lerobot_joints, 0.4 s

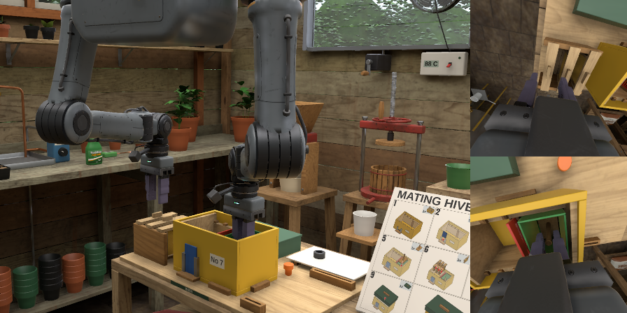R joints -9 10 -44 95 -6 -82 56, 254 -29 911, 0 0 -100, -10 -100 0, 20. L joints -24 -6 13 113 -3 -89 -17, 277 303 968, -1 0 -100, -10 -99 0, 44. Torso joints 776. Base. Camera -721 -776 1338, 77 61 -17, 62 -78 1
{"right_j1.pos": -9.3, "right_j2.pos": 9.6, "right_j3.pos": -43.6, "right_j4.pos": 95.3, "right_j5.pos": -5.6, "right_j6.pos": -81.9, "right_j7.pos": 55.6, "right_grip.pos": 22, "left_j1.pos": -24.3, "left_j2.pos": -6.1, "left_j3.pos": 13.4, "left_j4.pos": 113.4, "left_j5.pos": -3.5, "left_j6.pos": -88.7, "left_j7.pos": -17.0, "left_grip.pos": 47, "t1.pos": 776.2, "forward.pos": 0.0, "left.pos": 0.0, "turn_left.pos": 0.0}

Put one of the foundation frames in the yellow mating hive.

{"right_j1.pos": -9.3, "right_j2.pos": 9.6, "right_j3.pos": -43.6, "right_j4.pos": 95.2, "right_j5.pos": -5.6, "right_j6.pos": -81.9, "right_j7.pos": 55.6, "right_grip.pos": 22, "left_j1.pos": -23.9, "left_j2.pos": -5.8, "left_j3.pos": 13.2, "left_j4.pos": 110.2, "left_j5.pos": -3.4, "left_j6.pos": -85.8, "left_j7.pos": -16.8, "left_grip.pos": 29, "t1.pos": 776.3, "forward.pos": 0.0, "left.pos": 0.0, "turn_left.pos": 0.0}
